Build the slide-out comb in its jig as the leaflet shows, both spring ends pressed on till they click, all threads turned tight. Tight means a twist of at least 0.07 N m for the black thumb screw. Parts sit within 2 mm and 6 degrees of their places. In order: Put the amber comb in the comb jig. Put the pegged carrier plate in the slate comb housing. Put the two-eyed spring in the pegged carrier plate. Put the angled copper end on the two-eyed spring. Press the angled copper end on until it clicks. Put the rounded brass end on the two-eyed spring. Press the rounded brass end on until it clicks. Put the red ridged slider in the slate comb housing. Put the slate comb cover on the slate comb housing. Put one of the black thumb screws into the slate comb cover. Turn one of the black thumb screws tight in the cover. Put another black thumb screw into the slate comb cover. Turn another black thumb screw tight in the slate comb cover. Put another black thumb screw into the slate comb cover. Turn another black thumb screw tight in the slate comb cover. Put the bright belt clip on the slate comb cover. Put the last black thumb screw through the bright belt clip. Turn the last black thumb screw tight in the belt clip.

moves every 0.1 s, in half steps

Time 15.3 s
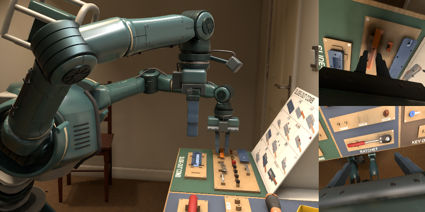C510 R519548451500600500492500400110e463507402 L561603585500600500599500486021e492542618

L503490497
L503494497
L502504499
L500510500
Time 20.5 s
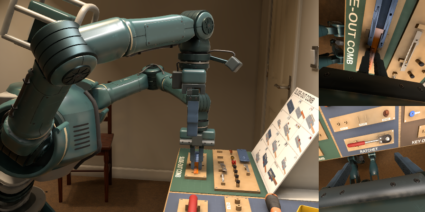C510 R519548451500600500492500400110e463507402 L533605545500600499599499487013e496537611

L500502500500500500510
L500502500500500500507
hold
hold
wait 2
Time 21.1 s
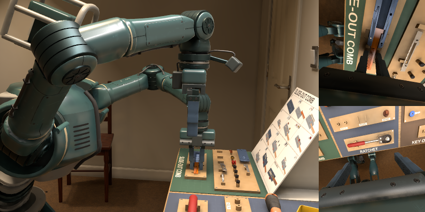C510 R519548451500600500492500400110e463507402 L533605545500600499599500487020e496537611

L502482500500514500540
L508464502500532498540e494484501
L526462504497564495540e496490501
L544474507495596495540e499504504
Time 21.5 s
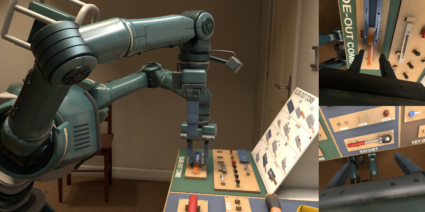C510 R519548450500600500492500400110e463507402 L536600546502600498593498464044e495535611

L557488510493612494532e506516499
L559498511491614496500e512522495
L562500509490614498500e518524486
L560502509490610498500e524524477
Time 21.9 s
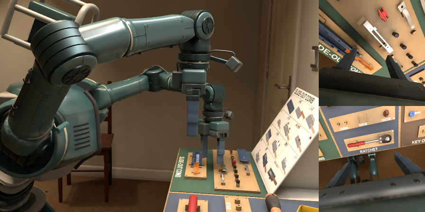C510 R519548451501600500492500400110e463507402 L548598547500600490538491408076e498539610

L551504509492588498500e522520477
L542502506494562501500e521512474
L526500504498532500500
hold
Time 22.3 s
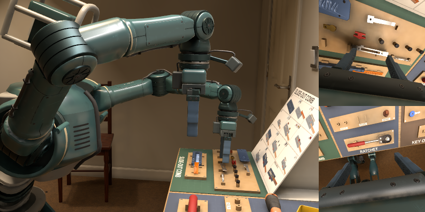C510 R519548451500600500492500400110e463507402 L557599549494599487493487401076e502542605

L500500500500502498500
hold
hold
L500510498503500505500
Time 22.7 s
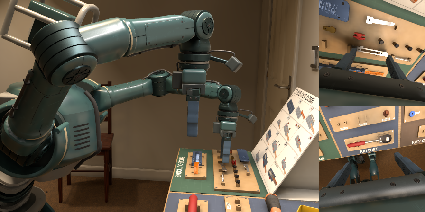C510 R519548451500600500492500400110e463507402 L557599549495599488491487401076e502542605

L499522496504500507500
L497524495504500507500
L499516498
L498508500
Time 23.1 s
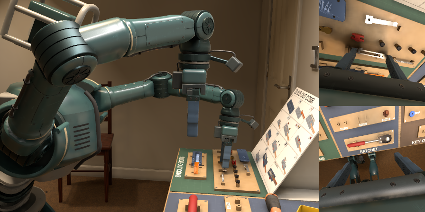C510 R519548451500600500492500400110e463507402 L556603548491599490492489401076e504544603

hold
L500502500
hold
hold
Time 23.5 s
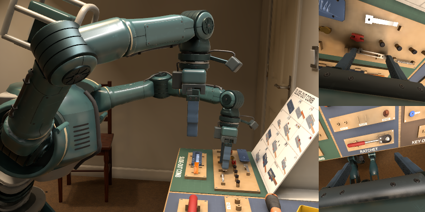C510 R519548451500600500492500400110e463507402 L556603548491599490492489401076e504544603

L500502500
hold
hold
L500502500500502500460
L500502500500502500460
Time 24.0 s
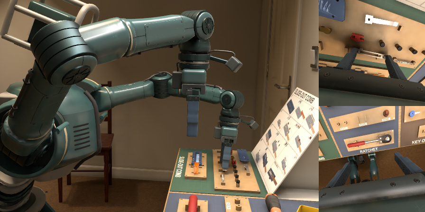C510 R519548451500600500492500400110e463507402 L556603548491599491491490401069e504544603

L500502500500500500460
L500502500498500500460
L500502500498500500460
L501502504500498500460
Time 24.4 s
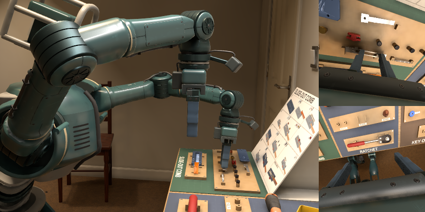C510 R519548450500600500492500400110e463507402 L556603546491599489491488401034e504544603

L503502513502498500462
L503506519
hold
hold
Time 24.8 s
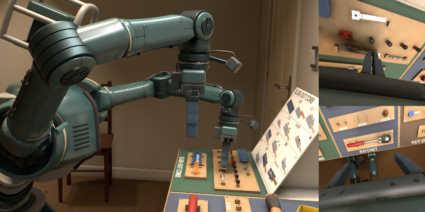C510 R519548449501600500492500400110e463507401 L555601542491599486490485402002e504544602

hold
hold
hold
hold
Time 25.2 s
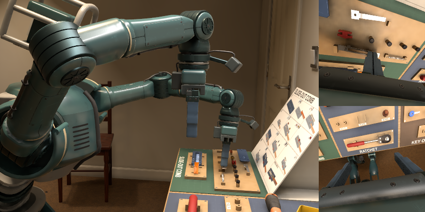C510 R519548450501600500492500400110e463507402 L555601542491598484490484402001e504544602

L509514546513496499540
L509514546515496499540
L507512539512496501540
L503506521510498500540
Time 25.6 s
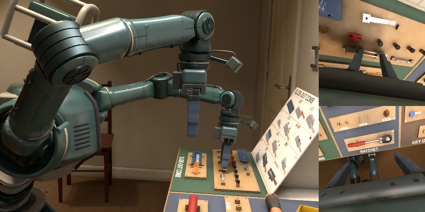C510 R519548451500600500492500400110e463507402 L556603547490599488492487401048e503545603

L501502511506500499533
hold
hold
hold
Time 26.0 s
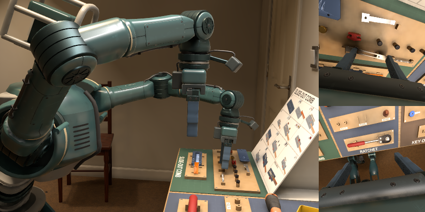C510 R519548450500600500492500400110e463507402 L556603546490599489491488401075e504545603

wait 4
L503498511
L503492511
L503484511
L503476511
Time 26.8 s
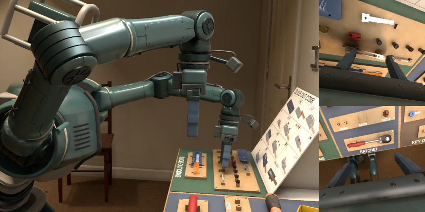C510 R519548450500600500492500400110e463507402 L556601546490599488491487401075e504544603

L503482511
hold
L500500502502500499500
hold
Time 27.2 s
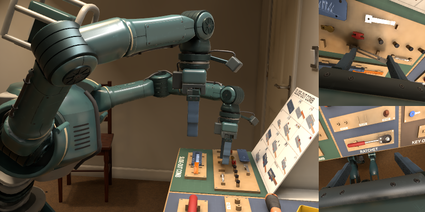C510 R519548451500600500492500400110e463507402 L556599548491599490492489401076e503543603

L500500500
hold
hold
L500502500502500500500
L500502498502500499500
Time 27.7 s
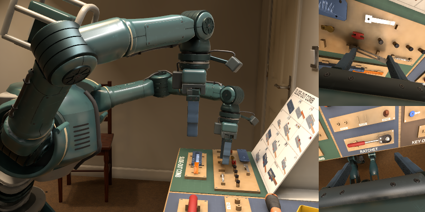C510 R519548451500600500492500400110e463507402 L556599548491599490491490401076e503543603

L500504498505502497500
L500504498507502496500
L500506498507502496500
L501506496507502496500
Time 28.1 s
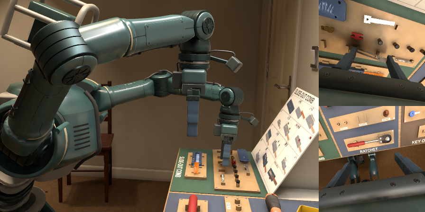C510 R519548451500600500492500400110e463507402 L556600547494600495490494401076e504543602

L501508496507502496500
L501508496508502494500
L500506498508502494500
L500506498507502496500
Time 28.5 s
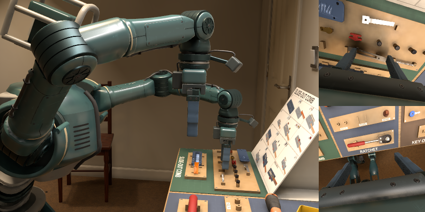C510 R519548451500600500492500400110e463507402 L556602547498600500489500401076e504542601

L500506498507502498500e502488490
L500506498507500498500
L500502498505500497500
L500504498505502497500
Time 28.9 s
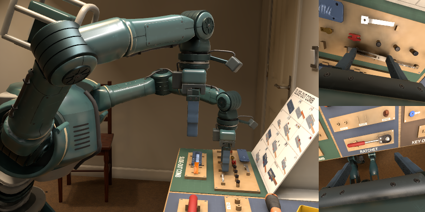C510 R519548451500600500492500400110e463507402 L556603546500600505488505401076e505540599

hold
L500502500502500499500
L500502500
L499502498
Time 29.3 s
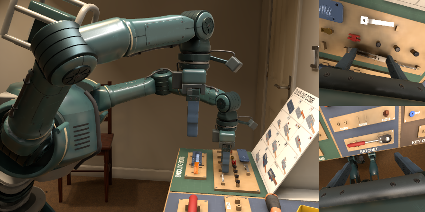C510 R519548451500600500492500400110e463507402 L557603546501600507488507401076e505540598

L499500496
L499498496
L500492498
L500488500498500500500
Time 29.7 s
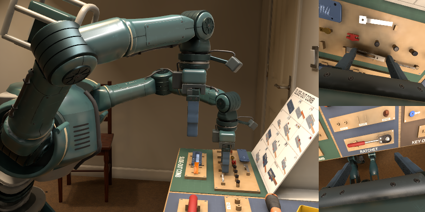C510 R519548451500600500492500400110e463507402 L557603545501600507488507401076e505540598

L500482502489500501500
L499482506481500502500
L499490514475500502500
L497500522477500502500
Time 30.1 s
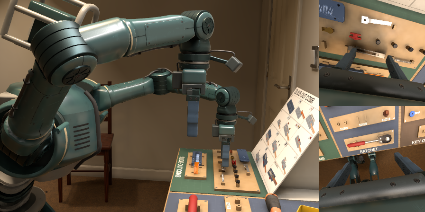C510 R519548451500600500492500400110e463507402 L556600547500600495487495401076e503541603

L499504522485500502500
L499504514
L501502506
hold
